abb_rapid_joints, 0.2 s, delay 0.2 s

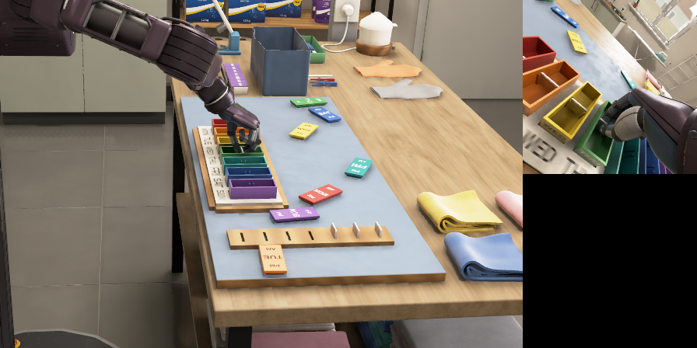R joints 78 36 -113 115 27 -70 100, 469 -72 60, 1 0 -100, 100 2 1, 1, tips 13 33 105, 20 46 105, 5 46 105, -8 34 50, -18 34 45. Torso joints 742. Base. Camera 219 -1770 773, 16 90 -41, 99 -15 5
MoveAbsJ [77.9,35.6,-112.9,115.2,26.8,-70.1,99.9], vmax, fine, tool0;
g_MoveTo 0.8;
Set_thumb [12.7,32.6,104.6];
Set_index [19.6,46.1,105.2];
Set_middle [4.8,46.0,105.0];
Set_ring [-8.0,34.5,49.8];
Set_little [-18.2,33.7,45.0];
Set_torso [741.7];
Set_base [0.0,0.0,0.0];

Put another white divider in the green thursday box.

MoveAbsJ [76.9,35.2,-112.9,114.0,26.4,-69.5,100.0], vmax, fine, tool0;
g_MoveTo 0.0;
Set_thumb [12.5,32.6,104.6];
Set_index [19.5,45.9,105.2];
Set_middle [4.8,45.9,104.8];
Set_ring [-8.1,33.7,50.4];
Set_little [-17.9,33.2,45.3];
Set_base [-0.1,0.0,0.0];
